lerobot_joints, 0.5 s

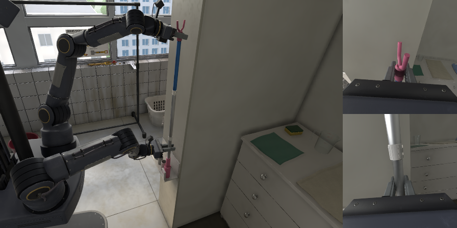R joints -23 97 14 66 21 -73 -39, 649 147 840, 99 8 -9, 8 -100 0, 19. L joints -35 26 -3 49 -66 57 46, 647 150 1471, 93 24 -28, 25 -97 0, 21. Torso joints 540. Base. Camera 344 -795 1715, 24 80 -55, 97 -24 7
{"right_j1.pos": -23.2, "right_j2.pos": 96.9, "right_j3.pos": 13.8, "right_j4.pos": 66.2, "right_j5.pos": 20.8, "right_j6.pos": -72.9, "right_j7.pos": -38.7, "right_grip.pos": 17, "left_j1.pos": -35.4, "left_j2.pos": 26.4, "left_j3.pos": -3.3, "left_j4.pos": 49.4, "left_j5.pos": -66.0, "left_j6.pos": 56.8, "left_j7.pos": 45.7, "left_grip.pos": 19, "t1.pos": 540.5, "forward.pos": 0.0, "left.pos": 0.0, "turn_left.pos": 0.0}

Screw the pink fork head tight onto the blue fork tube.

{"right_j1.pos": -12.4, "right_j2.pos": 88.2, "right_j3.pos": 3.0, "right_j4.pos": 72.6, "right_j5.pos": -34.2, "right_j6.pos": -53.4, "right_j7.pos": -6.1, "right_grip.pos": 10, "left_j1.pos": -8.0, "left_j2.pos": 20.1, "left_j3.pos": 20.7, "left_j4.pos": 52.1, "left_j5.pos": -23.5, "left_j6.pos": 42.6, "left_j7.pos": -4.0, "left_grip.pos": 12, "t1.pos": 539.9, "forward.pos": 0.0, "left.pos": 0.2, "turn_left.pos": 0.0}
